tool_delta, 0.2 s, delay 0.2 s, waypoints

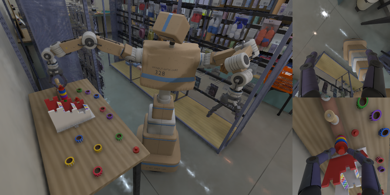R -596 603 906, 0 100 1, 96 -1 28, 29, tips 0 -23 146, 0 23 147. L 437 537 572, 0 100 0, -100 0 8, 126, tips 0 75 146, 0 -74 147. Base. Camera 772, 3 60 80, 100 -5 0

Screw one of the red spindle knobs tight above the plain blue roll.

R500500500501501403499t500500499i500500500 L501500501500500500500 B500500500
